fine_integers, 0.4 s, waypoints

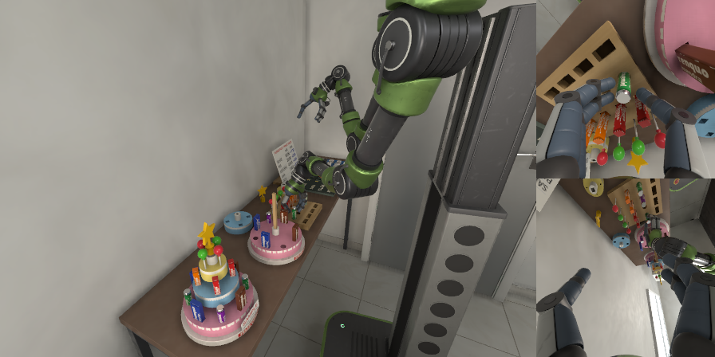R 409 -439 1262, 31 53 -79, -87 50 0, 100, tips 0 -59 146, 12 58 147, -12 58 147. L 418 -175 899, 6 -7 -100, 75 66 0, 29, tips 0 23 145, 12 -22 147, -12 -23 147. Base. Camera 172 773 1514, 32 -85 -42, -94 -34 -5
40911,-43920,126221,-12672,21932,4381,9973,0,-5894,14573,1151,5789,14674,-1152,5789,14673,41775,-17484,89942,12665,27878,-572,2887,0,2342,14523,1151,-2222,14656,-1151,-2287,14705,0,0,0

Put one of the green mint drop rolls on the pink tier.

40933,-43930,126207,-12671,21932,4383,10013,0,-5955,14572,1152,5755,14697,-1151,5756,14697,41778,-17536,89895,12641,27906,-559,1997,0,1942,14523,1151,-1722,14656,-1151,-1687,14605,7,-4,-2
